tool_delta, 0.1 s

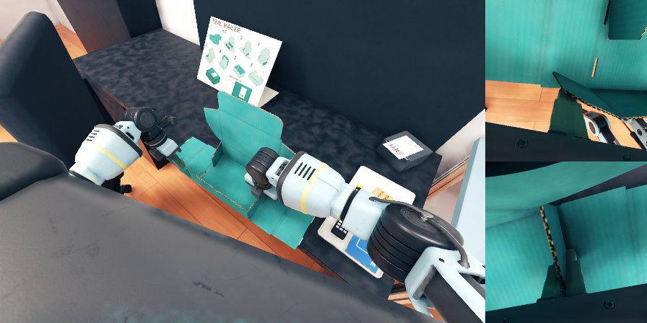R 73 626 331, 10 99 12, 78 0 -63, 2. L -220 594 435, 34 94 -8, 72 -32 -62, 0. Base. Head 21 53. Camera 1384, 0 80 60, 100 0 0

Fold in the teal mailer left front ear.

R497502510500499499498 L531506505499496498501
